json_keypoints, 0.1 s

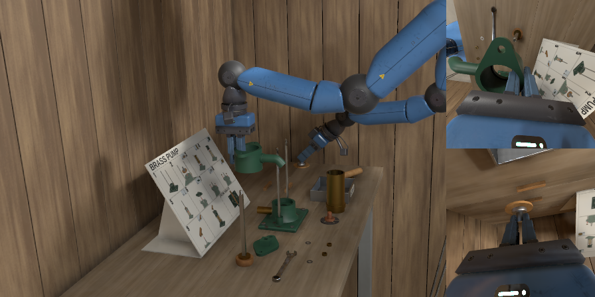R 617 -311 896, 71 -4 -71, 5 100 -1, 12. L 653 255 1060, 0 0 -100, 100 0 0, 11. Base. Camera 141 1584 1497, 37 -89 -27, -93 -37 -6
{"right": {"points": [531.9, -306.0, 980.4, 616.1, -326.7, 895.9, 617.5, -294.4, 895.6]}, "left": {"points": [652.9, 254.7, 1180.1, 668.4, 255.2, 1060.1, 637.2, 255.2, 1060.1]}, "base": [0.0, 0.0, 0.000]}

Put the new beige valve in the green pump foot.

{"right": {"points": [511.2, -259.6, 988.0, 595.8, -272.6, 903.4, 596.4, -252.7, 903.3]}, "left": {"points": [652.3, 254.0, 1183.8, 661.1, 254.6, 1063.7, 641.1, 254.6, 1063.9]}}
